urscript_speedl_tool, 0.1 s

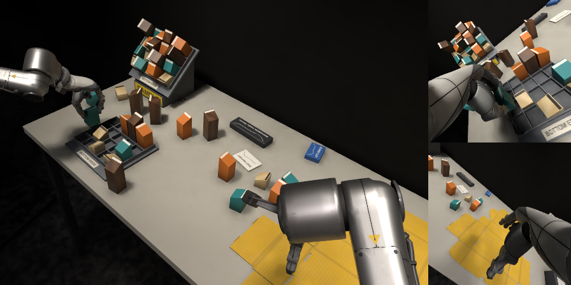R 190 566 390, 0 100 0, 60 0 80, 104, tips 9 -10 133, 25 112 135, 6 113 135, -11 113 131. L -369 720 970, 0 100 0, -69 0 -73, 32, tips 15 -26 134, 26 -74 135, 7 -74 135, -11 -47 60. Base. Camera 830, 3 65 76, 100 -5 0

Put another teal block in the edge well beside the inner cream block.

speedl(in_tool([0.000, 0.000, 0.000, 0.00, 0.00, 0.00]), a=5) # right
rq_move(0) # right
set_thumb([0.000, 0.000, 0.000]) # right
set_index([0.000, 0.000, 0.000]) # right
set_middle([0.000, 0.000, 0.000]) # right
set_ring([0.000, 0.000, 0.000]) # right
speedl(in_tool([-0.002, 0.001, 0.091, 0.00, 0.00, 0.00]), a=5) # left
rq_move(214) # left
set_thumb([0.000, 0.000, 0.000]) # left
set_index([0.000, 0.000, 0.000]) # left
set_middle([0.000, 0.000, 0.000]) # left
set_ring([0.000, 0.000, 0.000]) # left
set_base([0.000, 0.000, 0.00])
